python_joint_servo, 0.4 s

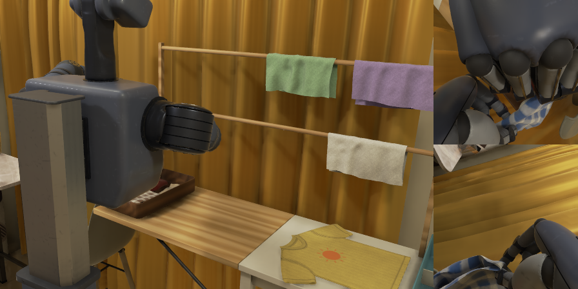R joints 72 -16 -98 54 5 -22 40, 601 318 178, 67 24 -70, 10 90 42, 0, tips 15 40 123, 16 55 124, 7 45 63, -11 43 56, -22 41 51. L joints 101 36 -125 61 -54 52 85, 679 310 178, 38 35 -85, 10 90 42, 0, tips 15 -39 123, 16 -56 124, 7 -44 65, -10 -42 58, -21 -41 52. Torso joints 749. Base. Camera -715 -689 680, 86 43 -28, 46 -89 4
right.servo_j([1.251, -0.284, -1.706, 0.950, 0.081, -0.391, 0.706])
right.gripper.move(0.000)
right.move_thumb(0.015, 0.040, 0.123)
right.move_index(0.016, 0.055, 0.124)
right.move_middle(0.007, 0.045, 0.063)
right.move_ring(-0.011, 0.043, 0.056)
right.move_little(-0.022, 0.041, 0.051)
left.servo_j([1.764, 0.626, -2.187, 1.063, -0.950, 0.913, 1.483])
left.gripper.move(0.000)
left.move_thumb(0.015, -0.039, 0.123)
left.move_index(0.016, -0.056, 0.124)
left.move_middle(0.007, -0.044, 0.065)
left.move_ring(-0.010, -0.042, 0.058)
left.move_little(-0.021, -0.041, 0.052)
torso.move(0.749)
base.move(0.000, 0.000, 0.000)

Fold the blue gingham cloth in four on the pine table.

right.servo_j([1.185, -0.335, -1.684, 0.841, 0.004, -0.340, 0.710])
right.move_thumb(0.017, 0.050, 0.120)
right.move_index(0.018, 0.046, 0.120)
right.move_middle(0.006, 0.045, 0.063)
right.move_little(-0.021, 0.041, 0.052)
left.servo_j([1.714, 0.628, -2.178, 1.027, -0.947, 0.894, 1.444])
left.move_thumb(0.016, -0.041, 0.122)
left.move_index(0.016, -0.054, 0.124)
left.move_ring(-0.011, -0.043, 0.057)
